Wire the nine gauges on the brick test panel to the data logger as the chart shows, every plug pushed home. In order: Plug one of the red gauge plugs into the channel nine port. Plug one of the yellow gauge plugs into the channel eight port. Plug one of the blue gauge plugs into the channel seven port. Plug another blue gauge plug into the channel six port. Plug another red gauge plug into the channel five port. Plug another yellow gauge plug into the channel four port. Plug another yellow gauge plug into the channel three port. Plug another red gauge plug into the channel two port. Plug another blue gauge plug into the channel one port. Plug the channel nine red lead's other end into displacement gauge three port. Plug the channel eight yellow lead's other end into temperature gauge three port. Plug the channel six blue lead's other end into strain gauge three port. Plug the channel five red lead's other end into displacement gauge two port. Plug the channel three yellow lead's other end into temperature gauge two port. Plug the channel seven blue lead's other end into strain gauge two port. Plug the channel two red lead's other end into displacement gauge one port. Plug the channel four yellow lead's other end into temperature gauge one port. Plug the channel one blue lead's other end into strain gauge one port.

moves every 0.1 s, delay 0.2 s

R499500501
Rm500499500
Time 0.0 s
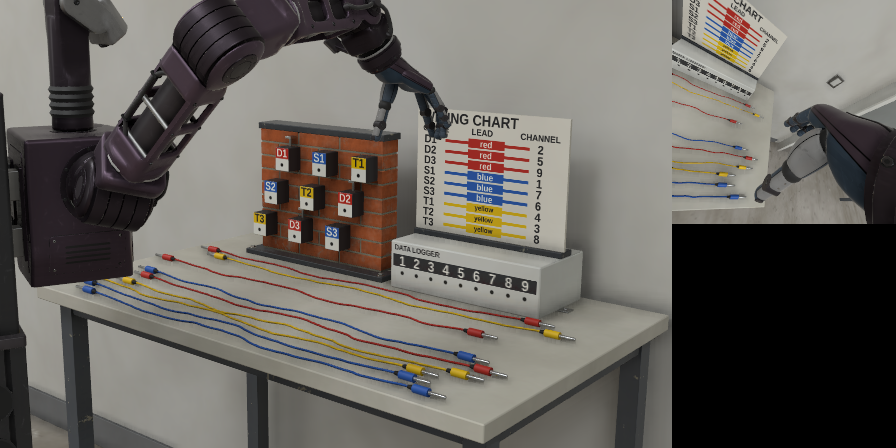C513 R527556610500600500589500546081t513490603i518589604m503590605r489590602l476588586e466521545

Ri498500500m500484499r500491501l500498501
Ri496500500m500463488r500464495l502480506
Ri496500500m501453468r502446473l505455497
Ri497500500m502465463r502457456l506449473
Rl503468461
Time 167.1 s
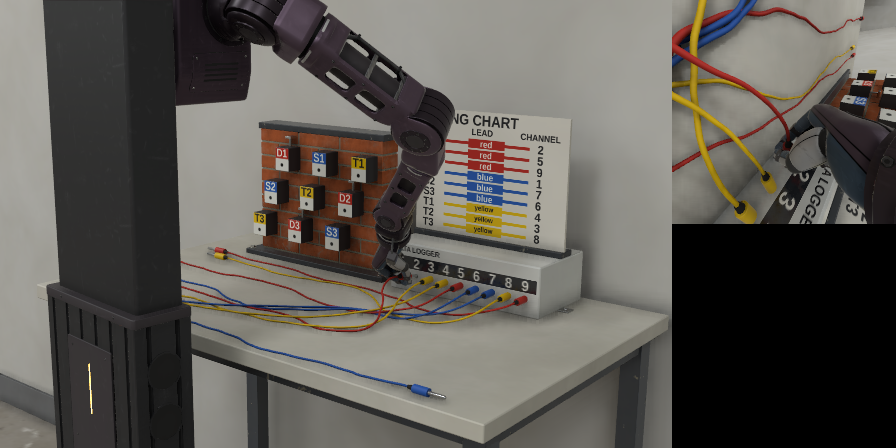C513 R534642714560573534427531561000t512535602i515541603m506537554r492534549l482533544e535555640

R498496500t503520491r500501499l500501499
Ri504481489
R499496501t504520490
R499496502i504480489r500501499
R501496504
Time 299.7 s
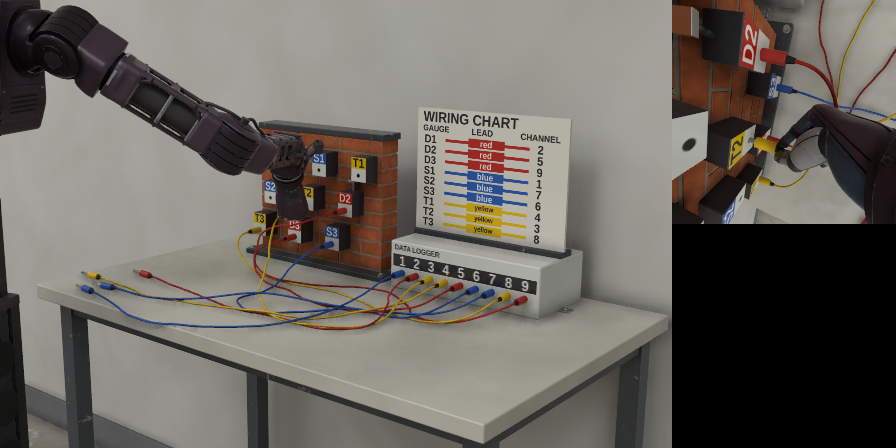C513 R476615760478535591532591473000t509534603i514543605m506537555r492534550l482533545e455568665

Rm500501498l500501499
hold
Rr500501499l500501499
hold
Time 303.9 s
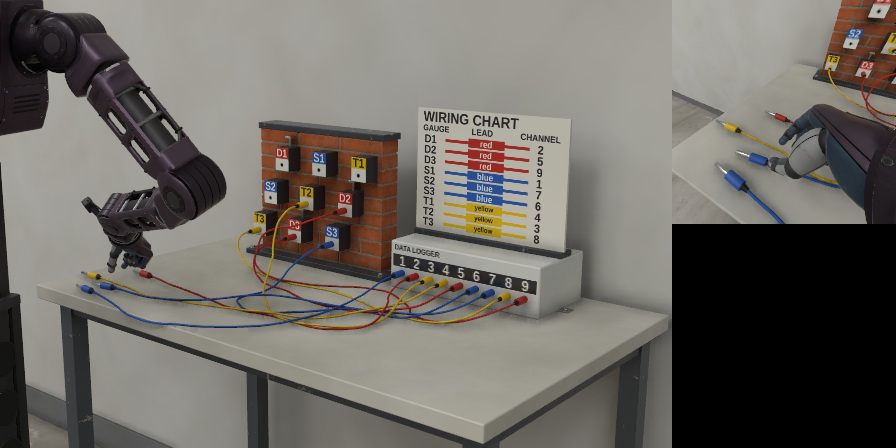C513 R391637720452582532554499584011t513523604i513556605m506536562r492534555l483533550e442582638

R490508507
R481517513
R479522514
R485521510
R492517505
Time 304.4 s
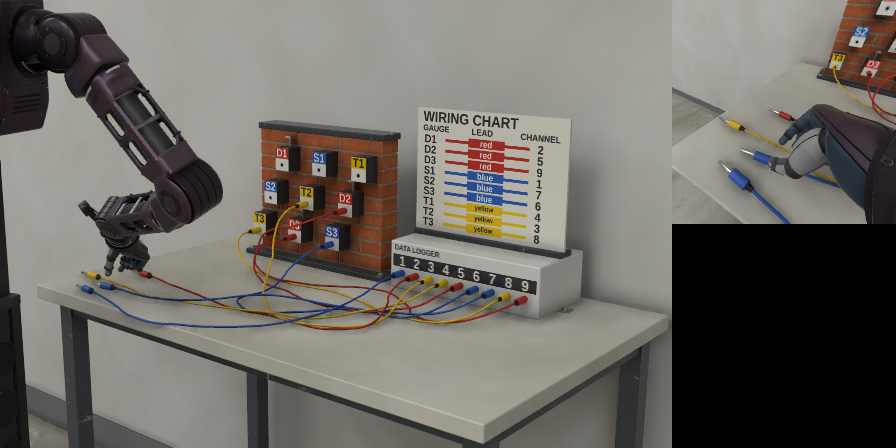C513 R388640722452582531554500584011t513523604i513556605m506536562r492534555l483533550e439585640

R496513502
R498507500
R499503500
hold
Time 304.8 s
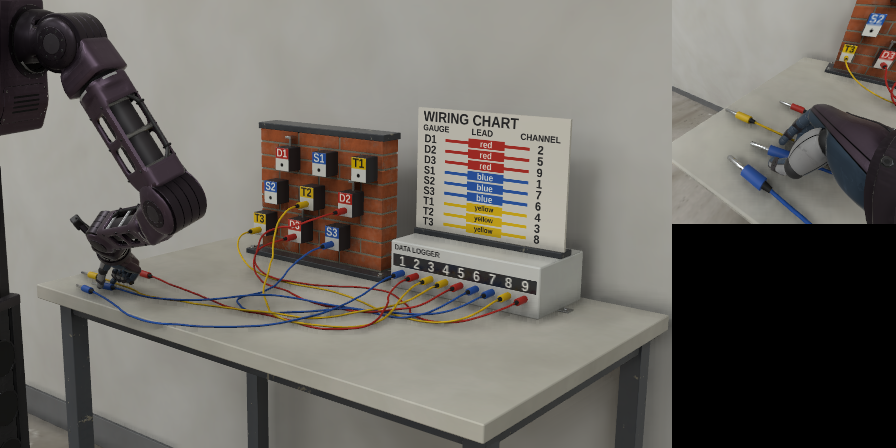C513 R384647724452582531554500584011t513523604i513556605m506536562r492534555l483533550e433589642

Rt500504500i500495500
hold
Rt500504500i501495500
Rt500504500i501495500
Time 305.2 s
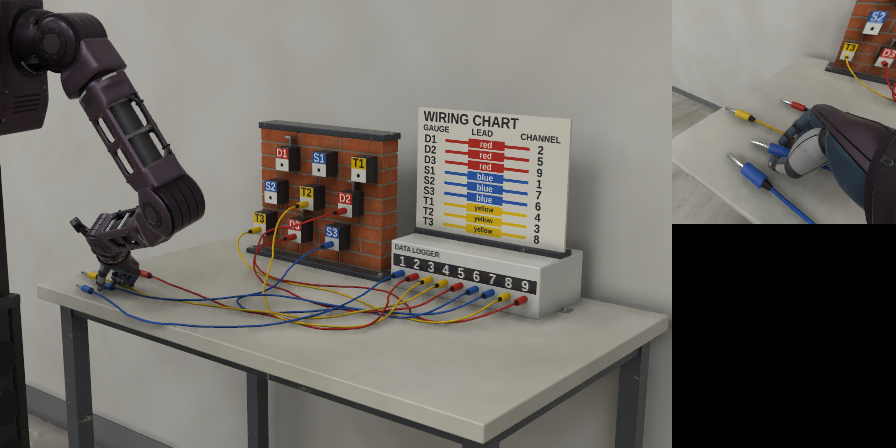C513 R384648724452582531554500584008t513524604i513554605m506536562r492534555l483533550e433589642

Ri501495500
Rt500501499i500498499
Rt500505498i501494497m500500499l500500499
Rt500510497i501490496m500500497r500500497l500500498
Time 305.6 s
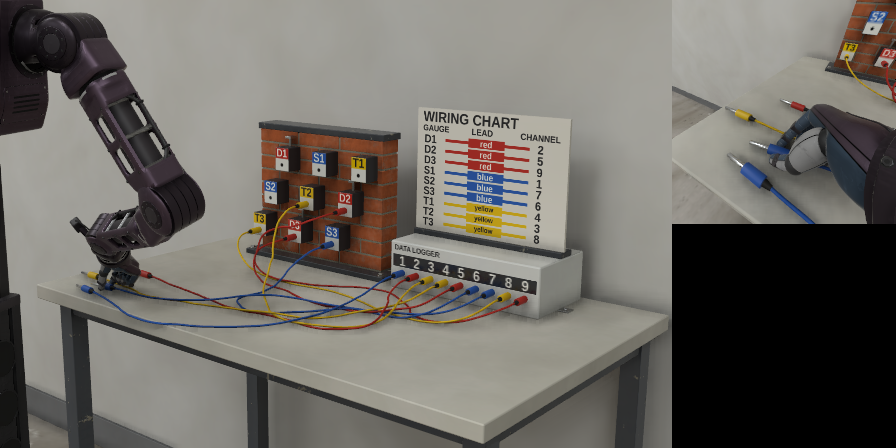C513 R384648724452582531554500584004t513527605i513550606m506536562r492534555l483533550e433589642

Rt500508498i501494498
Rt500506499i500496499m500500497l500500498
Rm500500497r499500498l500500498
Rr499500498
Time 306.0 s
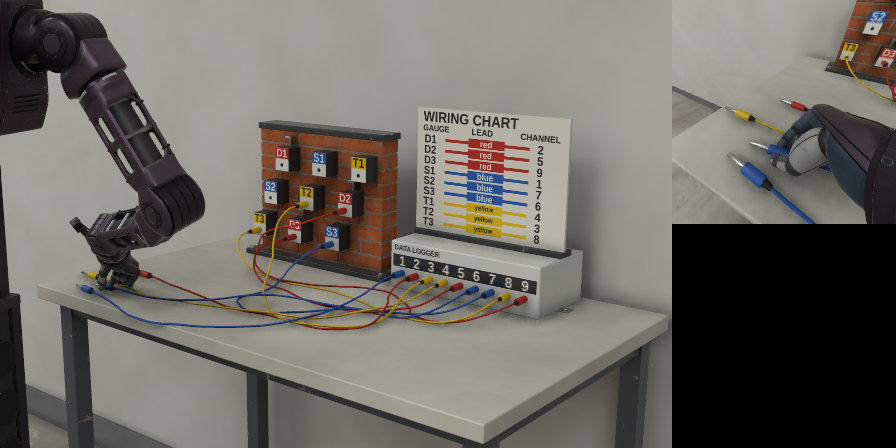C513 R384648724452582531554500584003t513527604i513549605m506537559r492534552l482533548e433589642

Rm500500498l500500498
hold
Rr500501499l500501499
hold
R500501501
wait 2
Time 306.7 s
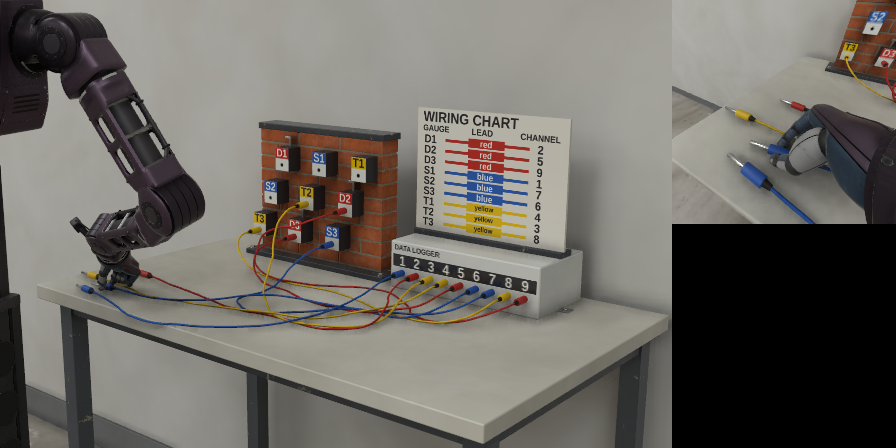C513 R384648724452582531554500584003t513527604i513550605m506537556r491535550l482534545e433589642

R500496502t500508497i501492497m500500499
R501489502500501502500t501512496i502488496m500501498r500501499l500500499e508495502
R505479504499508507500t501514495i502487495r500501498l500501498
R511471506498516514500t501507498i501493498m500500498
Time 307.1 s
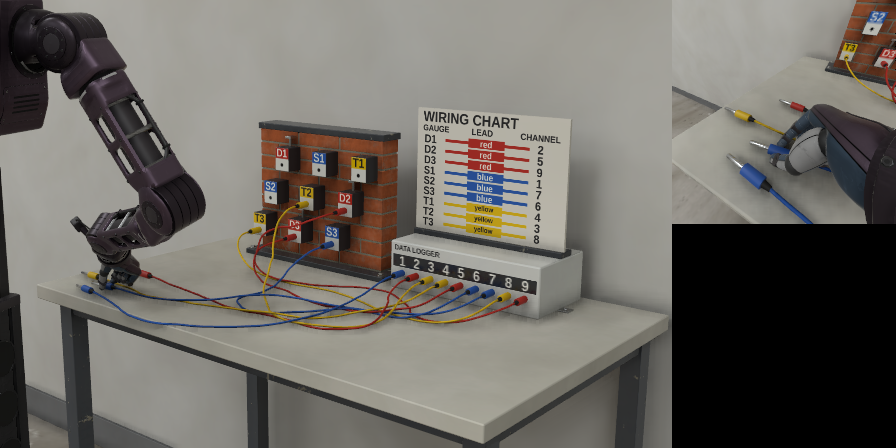C513 R384647724452582531554500584003t513528604i513549605m506537556r491535550l482534545e433589642

R520465511497521518500m500500498r500501498
R528462516497522519500t501509497i501491497
R536464521497522518500t501511496i502489496e518486505
R542467525497522518500t501513496i502487495e520485509
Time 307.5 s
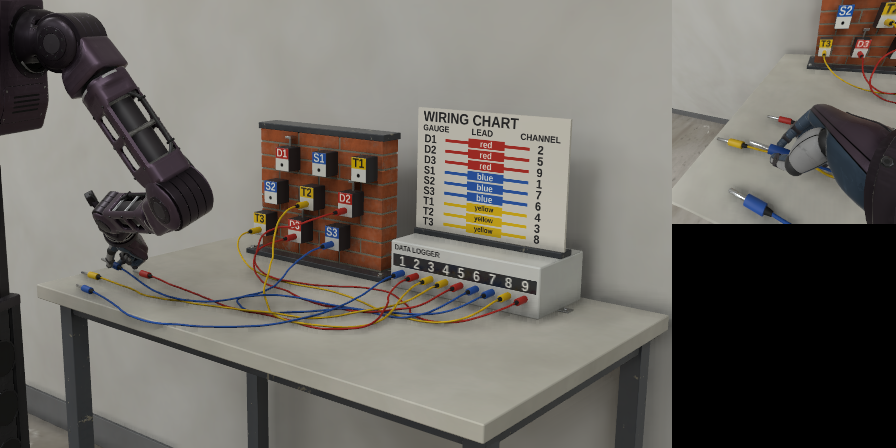C513 R389635727445574539569514571003t513528604i513550605m506537553r491536547l481535543e436587641

R545472528497523519500t502515495i503485494e519486511
R547476529497523519500t502517494i503484493e516488512
R548479530498523518500i503483493e514489514
R548481530498522518500
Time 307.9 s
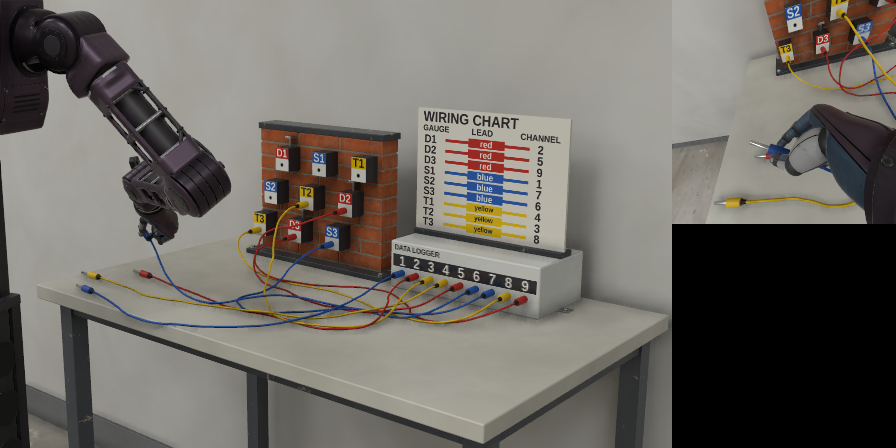C513 R405623737442561553581535548002t513528604i514549605m506538553r492536547l481535543e443582644

R548485531497522518500
R549487532497522518500
R548490533497522518500
R548492533497523518500
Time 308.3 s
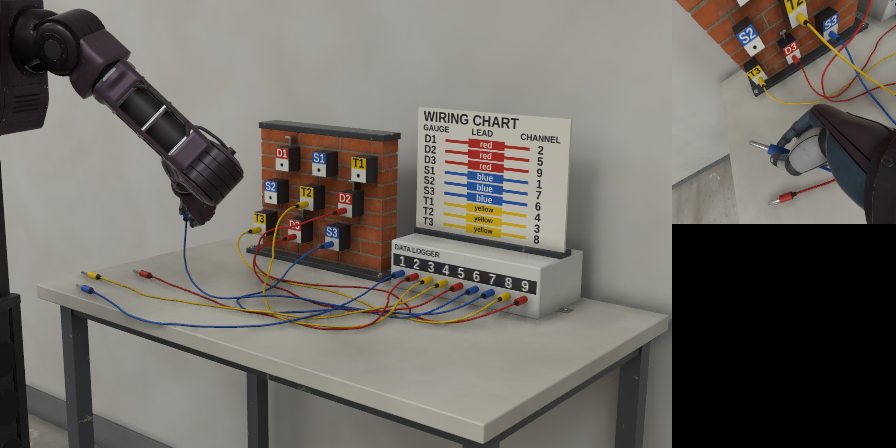C513 R424616750446550568579557522002t513528604i513549605m506538553r492536547l481535543e448578650

R544496533497523518500
R540499531497523518500e497499532
R532502527497522518500
R526503523497522519500
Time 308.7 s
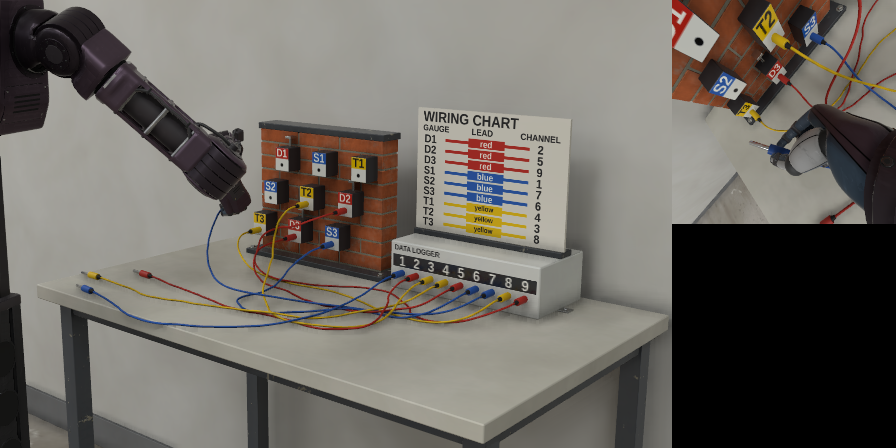C513 R442613764457541580565576497002t513528604i513549605m506538553r492536547l481535543e448578660

R517505517497523519500
R511504512497522517500t503518493
R504502506498514511500
R501501502
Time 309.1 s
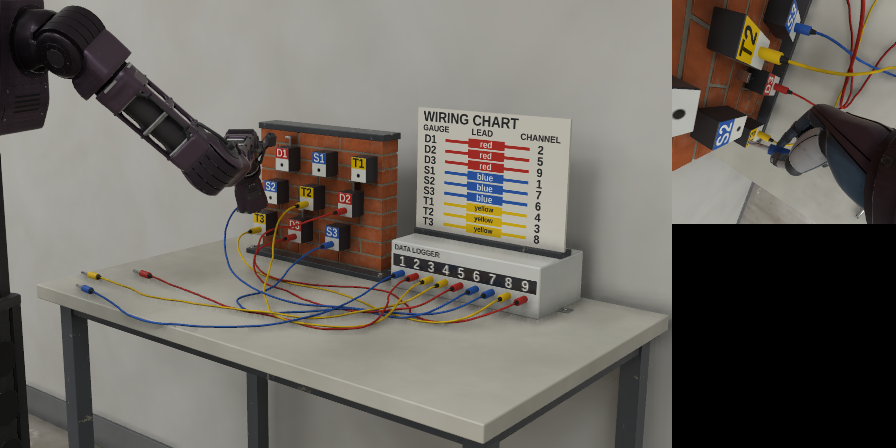C513 R452614773472536589540589477002t513528604i514549605m506538553r492536547l481535543e445578671

Rt502512496i502489496
R499499500500501499500t502506498i501493498
hold
R498499500500500500500
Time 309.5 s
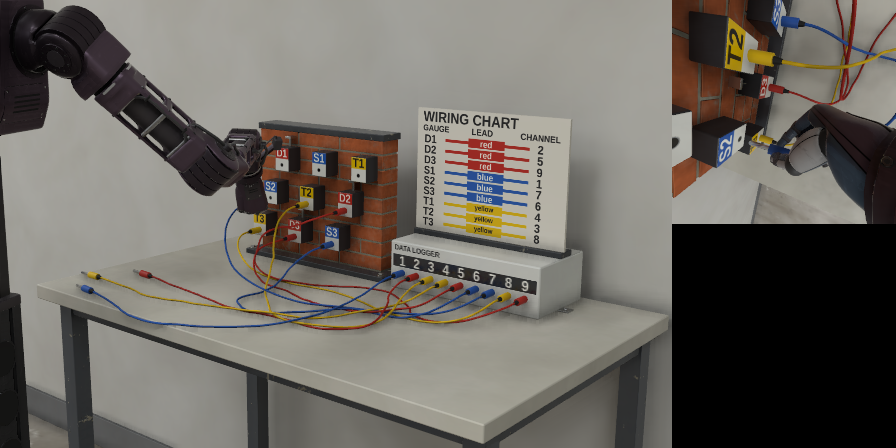C513 R453615774477535591532591473002t513528604i514549605m506538553r492536547l481535543e443579674

Rt501507498
hold
R500499500
R502498502499500500500
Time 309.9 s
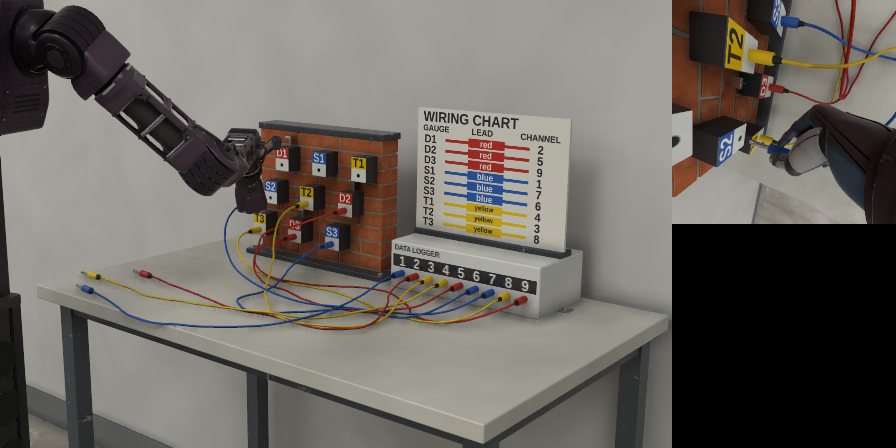C513 R453615774478535591532591473003t514528604i513550605m506538553r492536547l481535543e443579674

R503497503499501501500
R503497504499501501500
R502498504
R502499503
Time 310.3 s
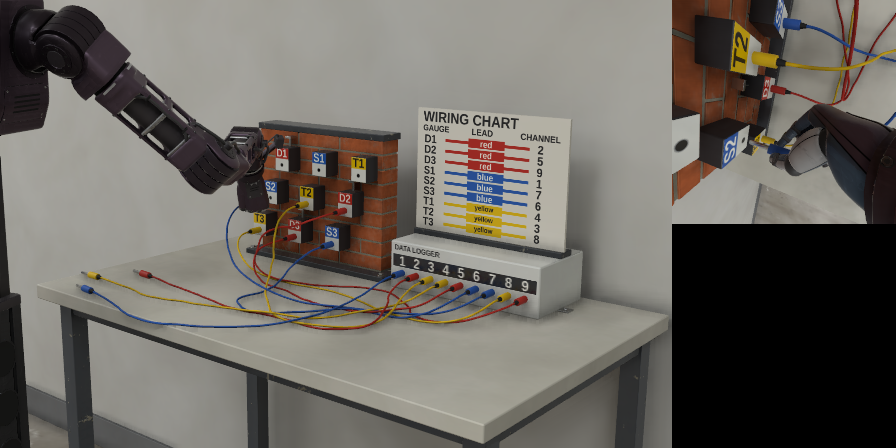C513 R454614775478536591531591472003t514528604i513550605m506538553r492536547l481535543e443578675

R502499503
R502499502
R502499502
R501499502
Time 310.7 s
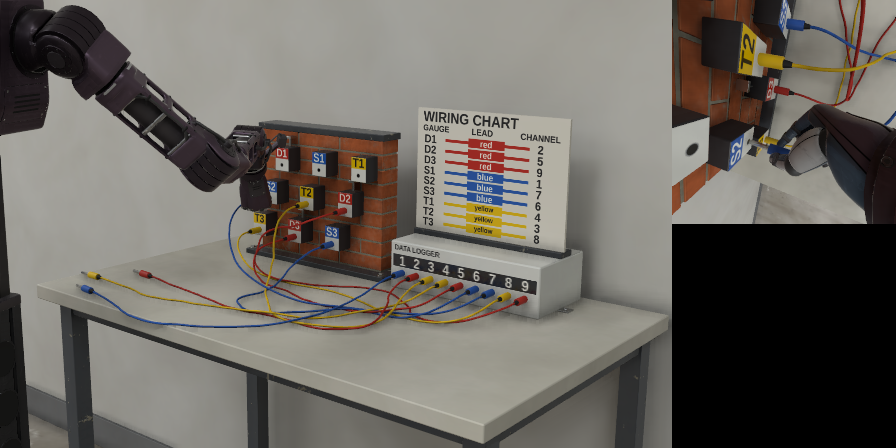C513 R455614776478536591530591471003t514528604i513550605m506538553r492536547l481535543e443577677

R501499503
R501499503
R501499502
R500499501
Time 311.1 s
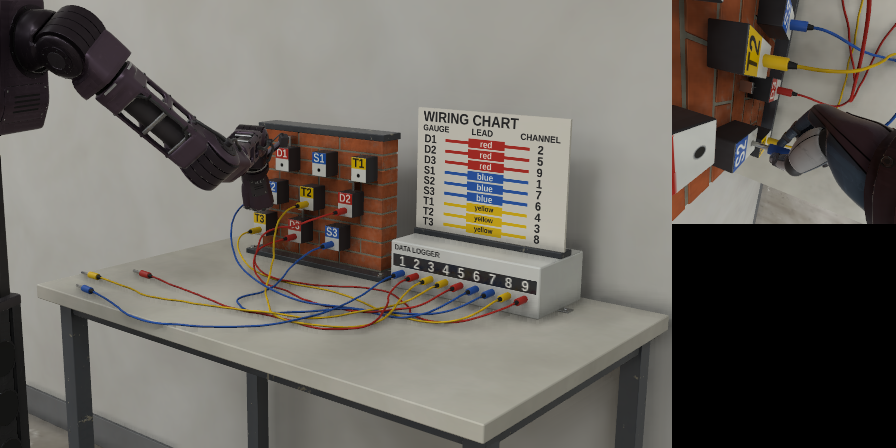C513 R456614777478536591531591471003t514528604i513550605m506538553r492536547l481535543e443577679

hold
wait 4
R498499499
hold
hold
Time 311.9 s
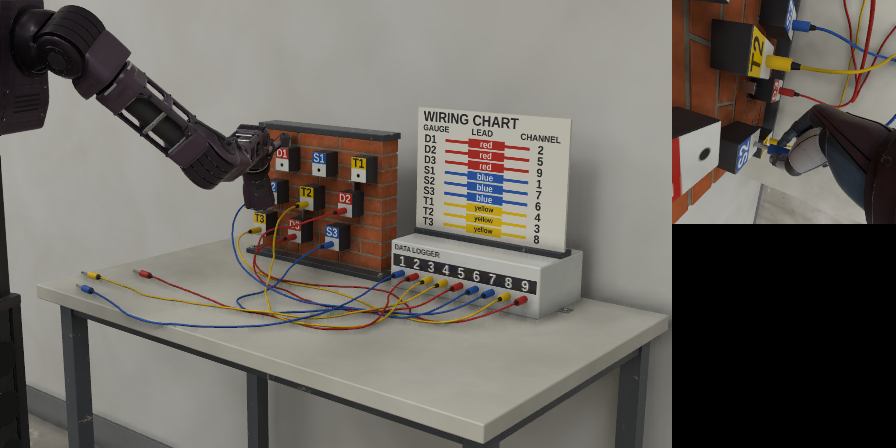C513 R457614778478536591531591471003t514528604i513550605m506538553r492536547l481535543e443577679

hold
R501499502t500509498i501490497
R503498504t500510497i502489496
R504498505t500511497i502488496
R504499506t501512497
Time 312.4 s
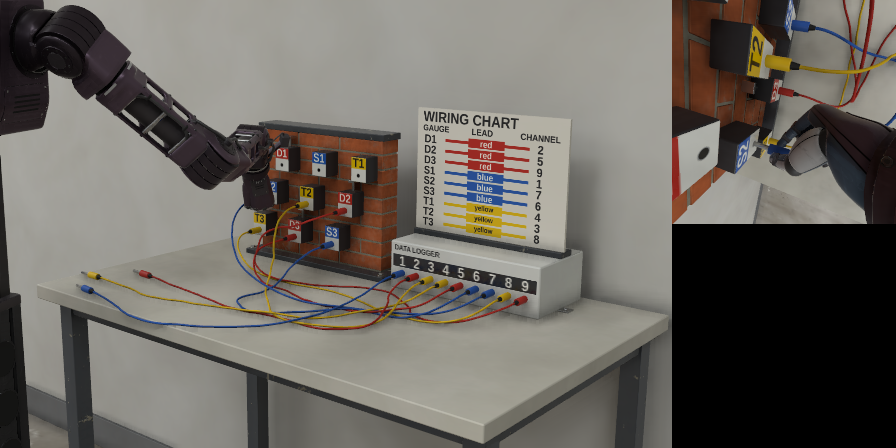C513 R457614778478536591531591471003t514528604i513550605m506538553r492536547l481535543e443577679

R504499507t502514495i502485494
R504499507t504516494i503482493
R503499505t505519493i504480491
Rt505521492i505477490
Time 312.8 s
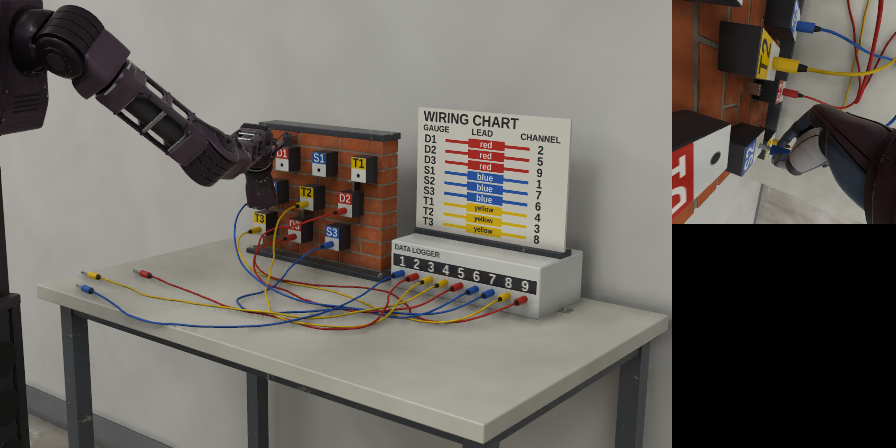C513 R458614779478536591530591471002t511529604i513550605m506537553r492536547l481535543e442576682

Rt506523490i505475488
R501499502t505524489i505474487
hold
R500499501t503512496i502486495
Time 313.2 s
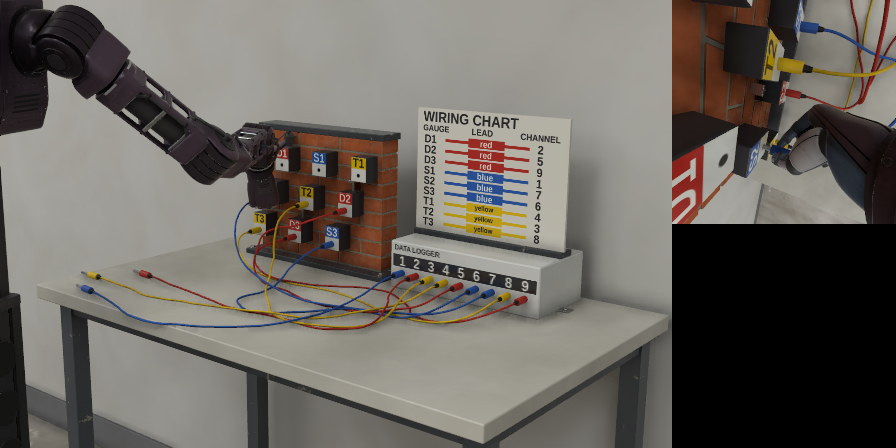C513 R459614780478536591530591471001t511529604i513549605m506537553r492536547l481535543e442575683

R498499499t501500500i499500500
R497499498t501497500i500502500
Rt500496500i500504500
Rt500496500
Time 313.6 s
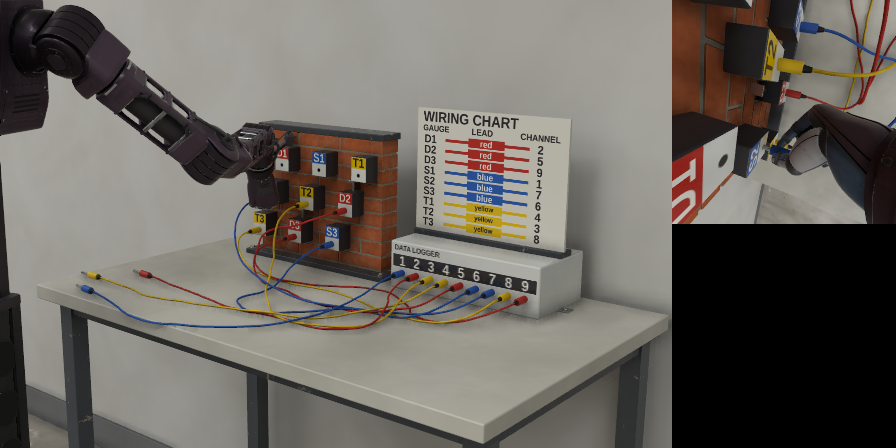C513 R459614780478536591530591471002t511529604i513550606m506537553r492536547l481535543e442575682

Rt500498500
R496500496i499502499m500499504r500498502l501499502
R492501492501500499500t501499500r500499503l500499502
R489502489501500498500i500501500m500500506r500498506l500498504
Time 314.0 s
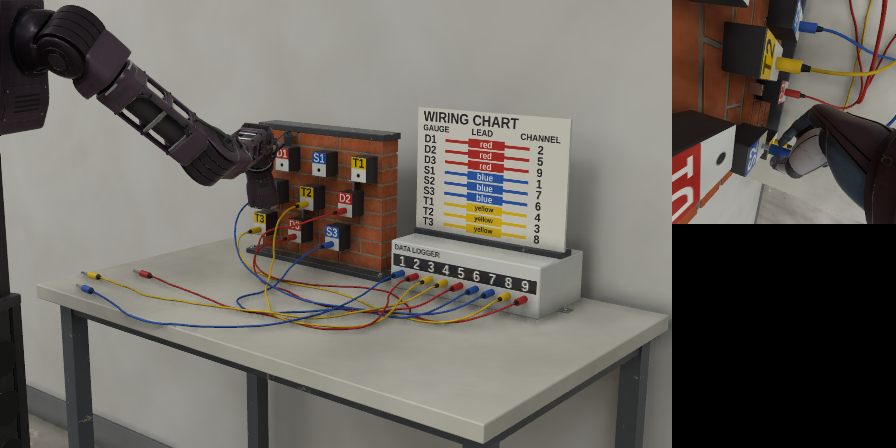C513 R459614780478536591531591471008t512525604i513554606m506537553r492536547l481535543e442576682

R487502488502500498500m499500505l500499503e502506483
R489502490r500500503
R493501494m500499503r500500502l501500501
Rm500500502r500500502l501500501
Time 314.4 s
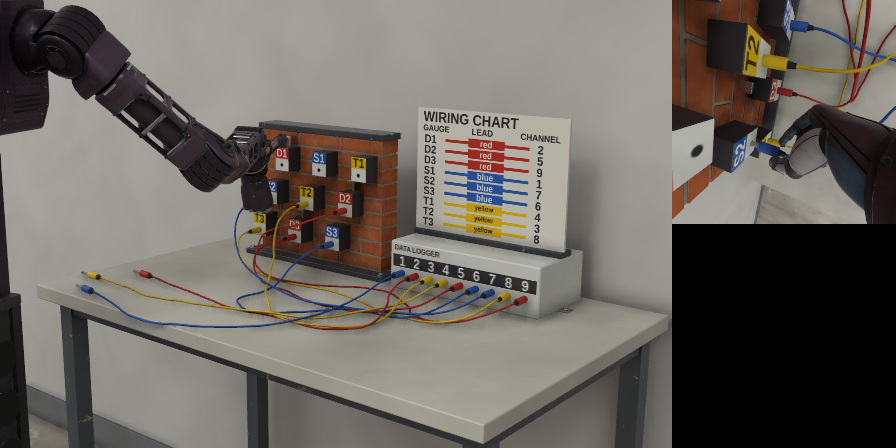C513 R455614776479535591532591472009t512524604i513556605m506537559r492534552l481533547e443578677

Rl500500501
Rt500504501i500494500m500501501l500500502
R499500500r500500501
Rt500504500i500494500
Rt500506500i501494500
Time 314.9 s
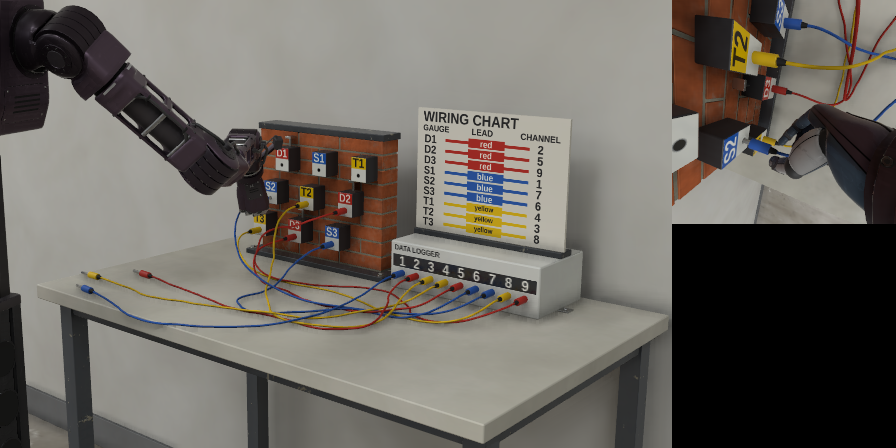C513 R454615775479535591532591473008t512524604i513554606m505536562r492534555l482533549e443578675

Rt500506500i501494500
Rt500500499i501493499
Rt501507498i501493498
Rt501514495i502487495m500500498r500500498l500500498
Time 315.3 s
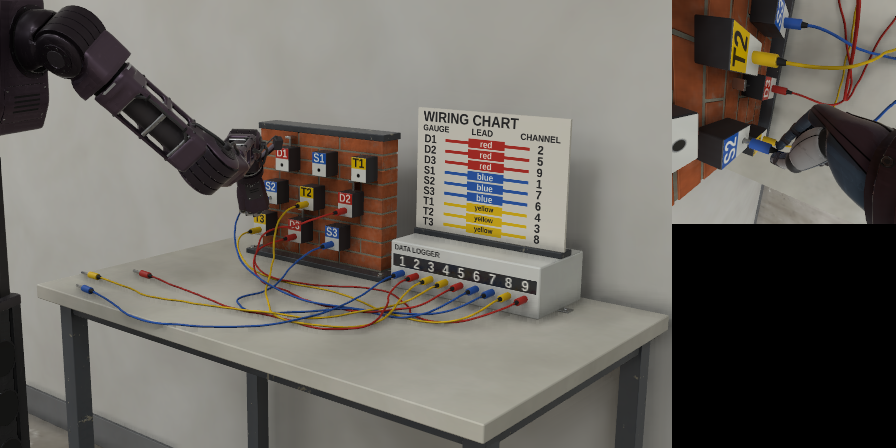C513 R454615775479535591532591473000t512529605i514547606m505537562r492534556l482533550e443578675

Rt502520493i503482492m500500497l501500498
Rt502520493r500500497
Ri503482492m500500497l501500498
Rr500500498
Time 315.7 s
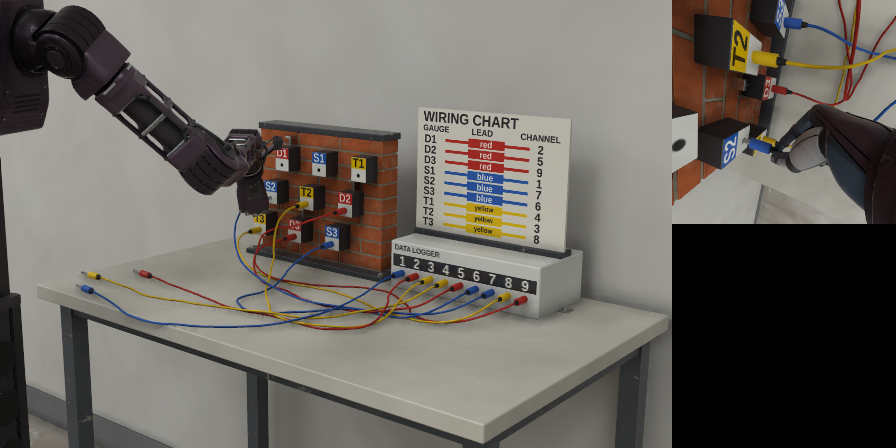C513 R454615775479535591532591473000t512531605i514544606m505537561r492534554l482533548e443578675

Rt502521491i503480490m500500497r500500498l500500498
Rr500500498l500500498
R501499502m500500497r500500498
R503498504t502519493i503482492r500500498l500500498
R504498507t503520492i504480491m500500498r500500498l500501498
R506499509m500501498r500501498
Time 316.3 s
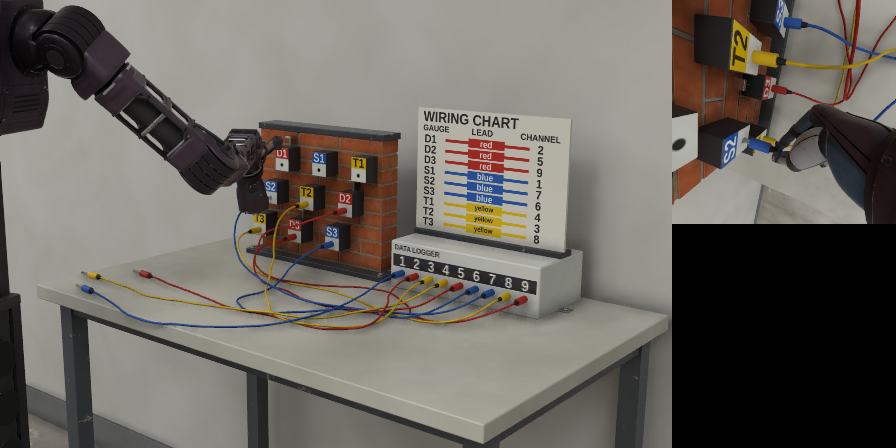C513 R454615775479535591532591473000t512532604i514544606m505537556r492534551l482533545e443578675

R507499511i504479490
R509499512t505520492i504478490l500501499
R510498511
R511497512r500501499
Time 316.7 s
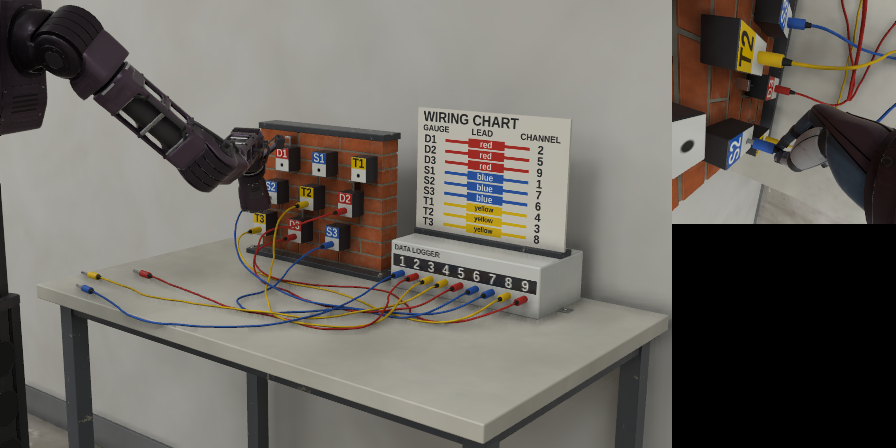C513 R455615777478535591532591473000t508533604i514544606m505538553r492534548l482534543e442578678

R512497513
hold
R507498506
hold
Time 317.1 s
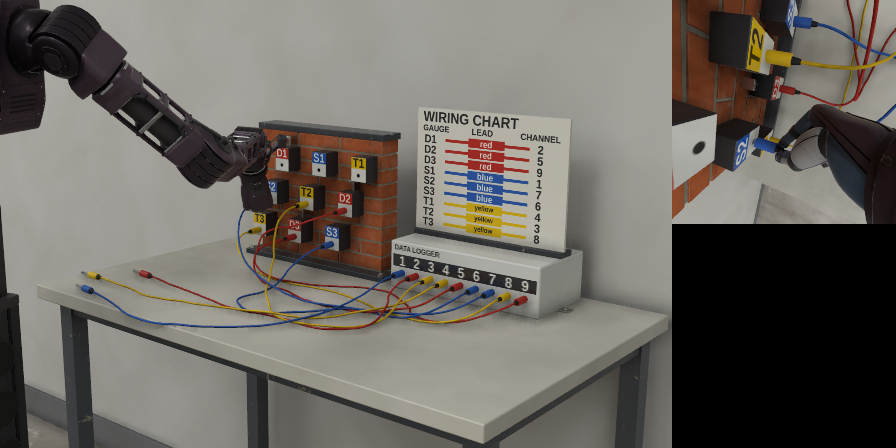C513 R456615779478535591532591472000t508534604i514544606m505538553r492535547l482535542e442576681

hold
R501499501t506516494i503482492l500500501
R497499498t505505498i501494497m500499504r500499502l501498502
R497500498t504493500i499508499m500499507r500499506l500499504
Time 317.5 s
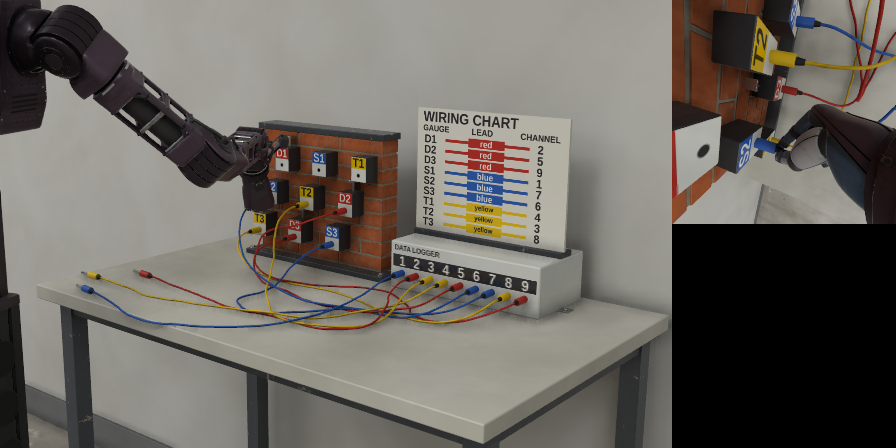C513 R456615779478536591532591472000t508534604i514544606m505538553r492535547l482535542e442576681

R498499498501500499500t503489501i498513500m500500506r500499504l500499504
Rt503489501i499514500m500500503l500499503
Ri499508500m500500502r500500502l500500501
Rt500498500i500502500l500500501
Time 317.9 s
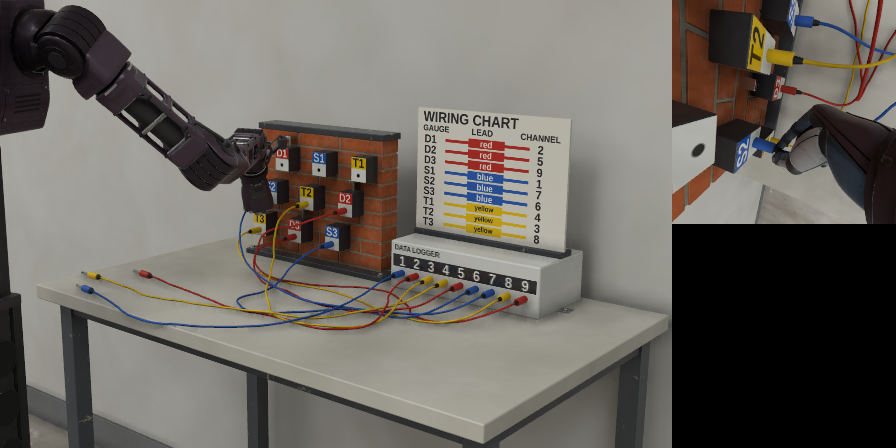C513 R456615779479535591532591473002t512528604i513549605m505537559r492534552l482534546e442577679

Rm500500502l501499502
Rr500500502l501499502
R499499498
R499497494
R500495490l500501501
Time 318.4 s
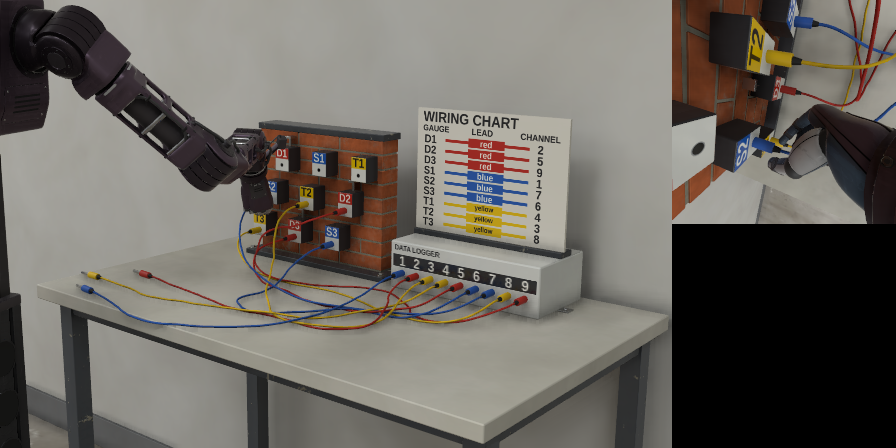C513 R456615779479534592533591473012t513522605i513556605m506537562r492534554l482532549e442577679

R502494486
R500493481
R496493476
R489495472500495496500e510499469
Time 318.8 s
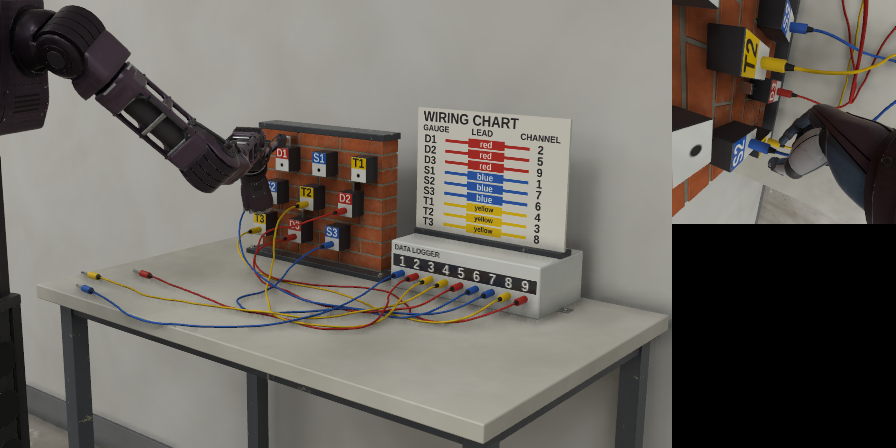C513 R457614775479535592533591473012t513522605i513556605m506537562r492534555l482533550e443578676

R480497470500488489500e511497465
R472499470501481483500
R467502473501478480500
R465504477501477479500
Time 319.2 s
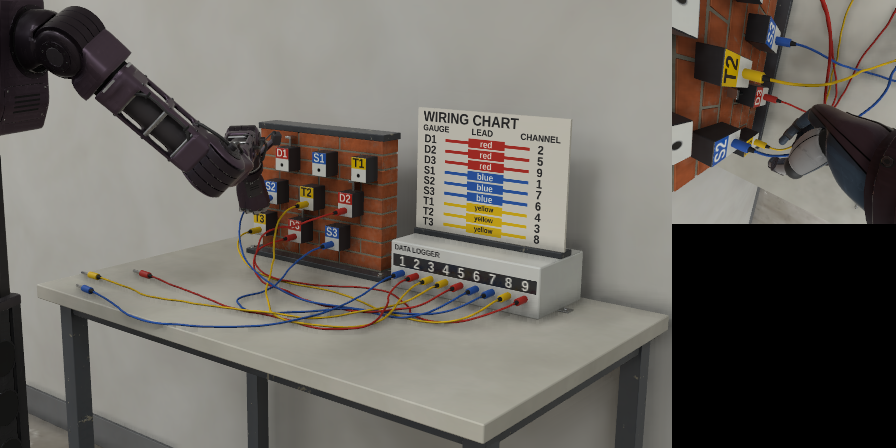C513 R454612765476536590540589476012t513522605i513556605m506537562r492534555l482533550e447577665

R464507480501477479500
R463509481501477479500
R462510482501478480500
R461511484501478480500
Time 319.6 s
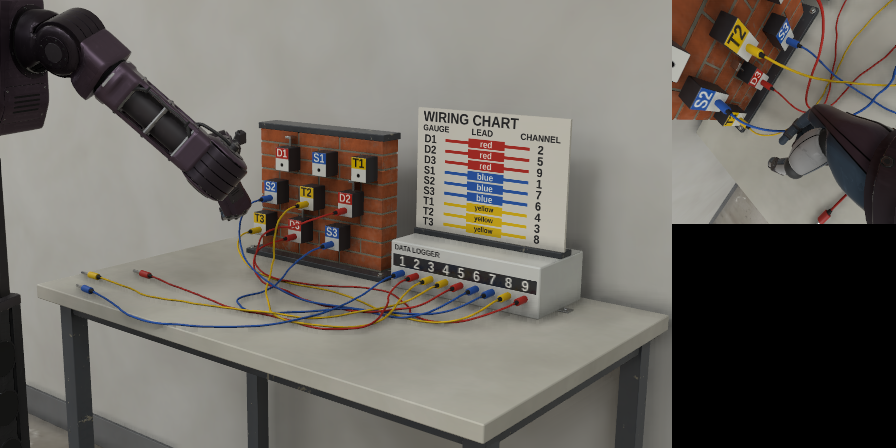C513 R441614755461543582567574493012t513522605i513556605m506537562r492534555l482533550e449577654

R461512486501478480500
R462515488501477479500e496504495
R462517488500477480500
R464519489500478480500
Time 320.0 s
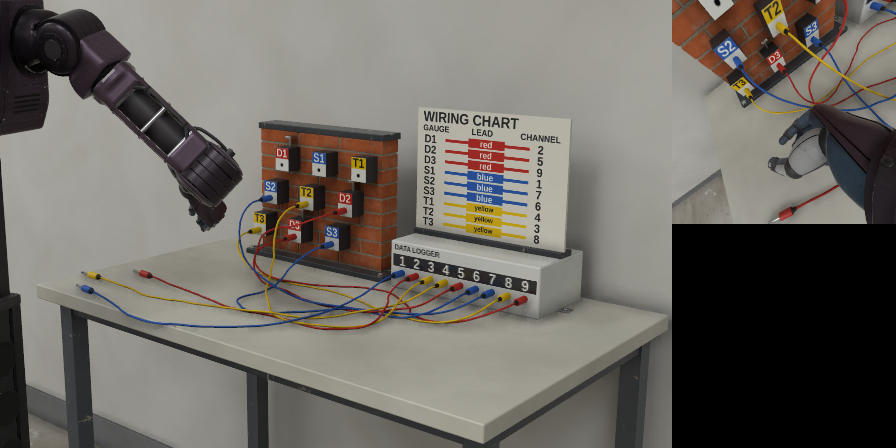C513 R426618748452553570583553516012t513522605i513556605m506537562r492534555l482533550e447579649

R464521490501478480500
R468524492501478479500
R474526494501478479500
R482524497501478480500
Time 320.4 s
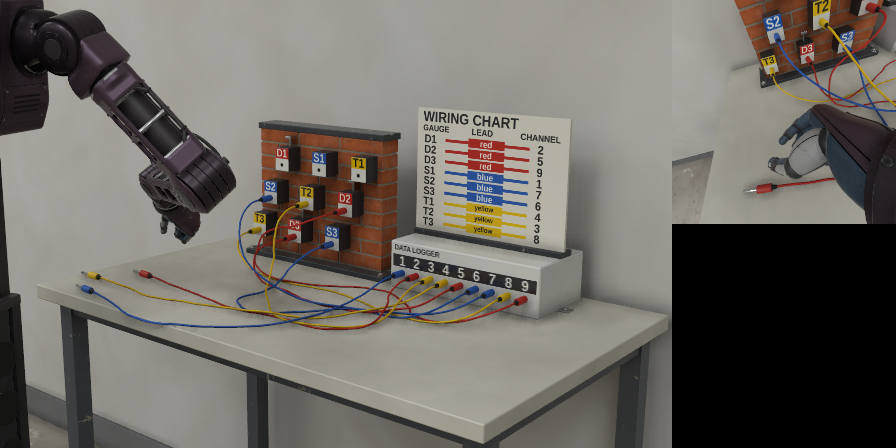C513 R412626743450566556586529543012t513522605i513556605m506537562r492534555l482533550e444582649

R489520499501478480500
R495512500500482484500e505495508
R498506500500490491500e505495506
hold
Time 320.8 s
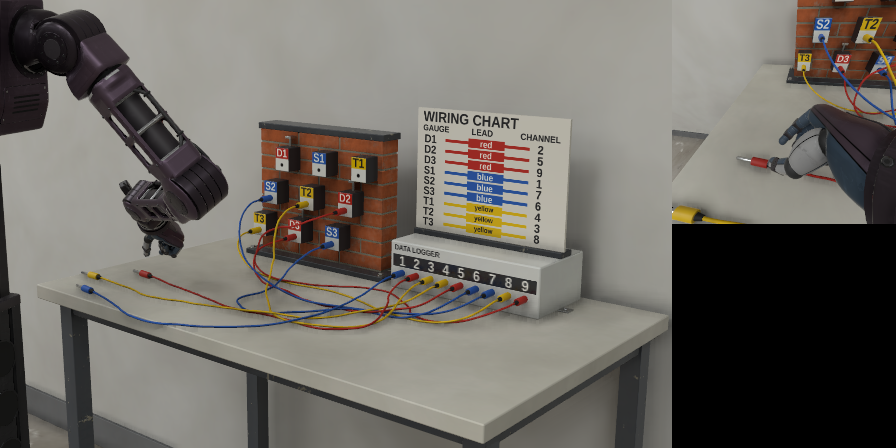C513 R405635741455578543574506567012t513522605i513556605m506537562r492534555l482533550e441584650

hold
hold
hold
hold
R500500501
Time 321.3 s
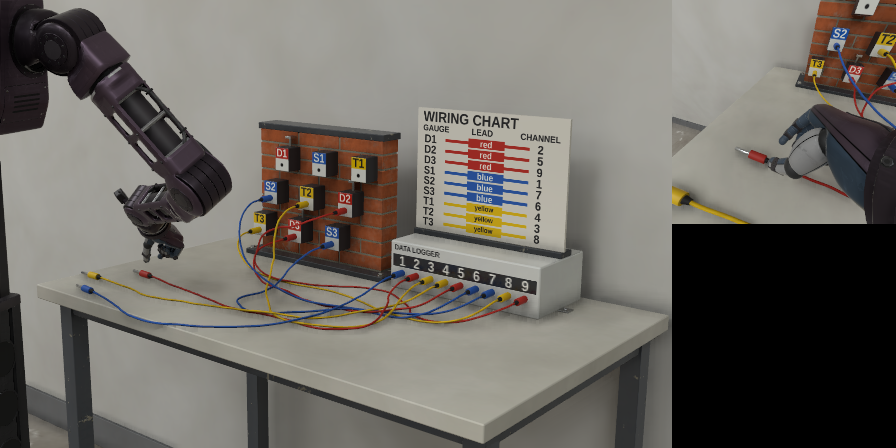C513 R405637741458582539568500573012t513522605i513556605m506537562r492534555l482533550e443583651

hold
hold
hold
R490508509
R483517517
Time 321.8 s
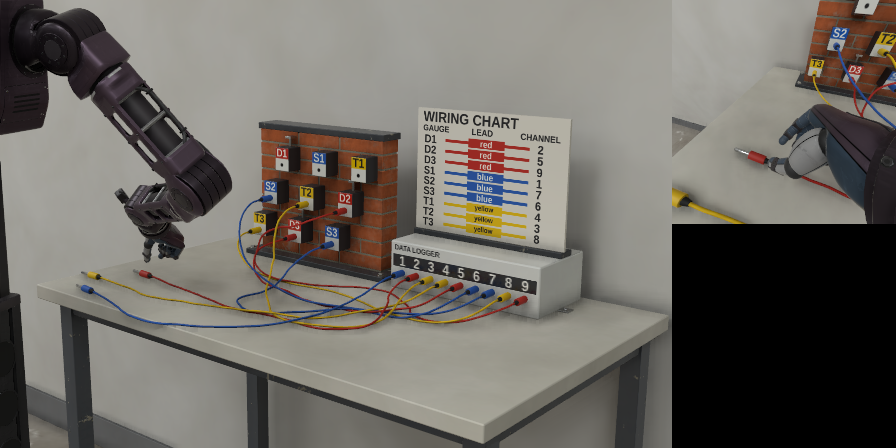C513 R405637741458582539568500573012t513522605i513556605m506537562r492534555l482533550e443583652

R481522518
R487520512
R493517506
R497513502
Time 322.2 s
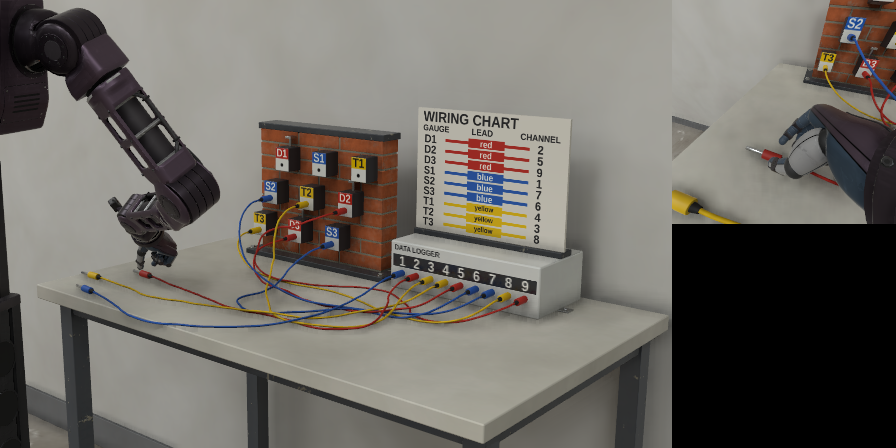C513 R400643746458582539568500573012t513522605i513556605m506537562r492534555l482533550e437587656

R499508501
hold
hold
R499500500t500505500i500496500
